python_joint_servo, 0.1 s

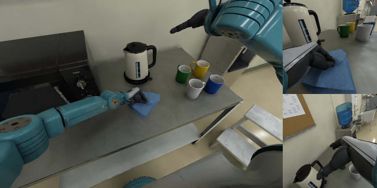R joints 69 65 -36 140 36 -106 137, 498 -325 392, 80 27 -53, 31 -95 -1, 96, tips 15 -12 123, 21 106 124, 4 106 125. L joints 72 -1 -102 57 -92 13 -151, 504 -183 17, -25 -55 -80, -83 54 -11, 0, tips 14 -43 124, 22 -51 126, 4 -53 122. Torso joints 299. Camera 143 -27 550, 60 -23 -77, -36 -93 0
right.servo_j([1.212, 1.141, -0.625, 2.445, 0.626, -1.851, 2.399])
right.gripper.move(0.096)
right.move_thumb(0.015, -0.012, 0.123)
right.move_index(0.021, 0.106, 0.124)
right.move_middle(0.004, 0.106, 0.125)
left.servo_j([1.263, -0.016, -1.772, 1.003, -1.605, 0.228, -2.630])
left.gripper.move(0.000)
left.move_thumb(0.014, -0.043, 0.124)
left.move_index(0.022, -0.051, 0.126)
left.move_middle(0.004, -0.053, 0.122)
torso.move(0.299)

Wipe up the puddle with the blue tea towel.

right.servo_j([1.211, 1.141, -0.625, 2.443, 0.626, -1.849, 2.398])
left.servo_j([1.265, -0.016, -1.775, 1.005, -1.610, 0.229, -2.621])
left.move_thumb(0.020, -0.079, 0.104)
left.move_index(0.017, -0.023, 0.111)
left.move_middle(0.004, -0.049, 0.120)
